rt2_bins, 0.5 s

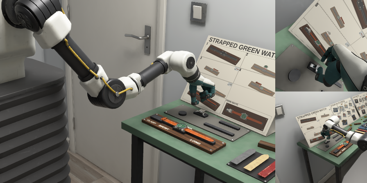R 592 -370 49, 2 -13 -99, 100 -9 3, 8, tips 17 30 106, 18 63 107, 6 44 74, -10 40 66, -22 39 59. Base. Camera -595 -1066 631, 71 61 -37, 66 -75 2

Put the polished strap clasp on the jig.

0 130 128 119 123 128 128 230 128 128 128 128 128 128 128 128 128 128 128 128 128 128 128 128 128 128
